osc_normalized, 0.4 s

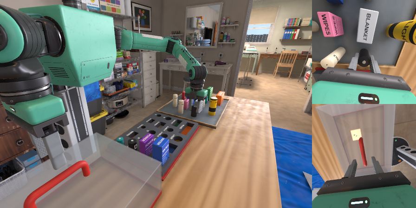R 365 -461 409, 0 1 -100, -97 25 0, 46. L 592 191 244, 0 1 -100, 93 -36 0, 33. Camera 627 -613 608, -29 88 -39, 95 31 -1

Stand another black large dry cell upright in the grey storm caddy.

[0.000, 0.000, 0.000, 0.000, 0.000, 0.000, 0.16, -0.183, -0.319, 0.204, -0.008, 0.003, 0.024, 0.46]
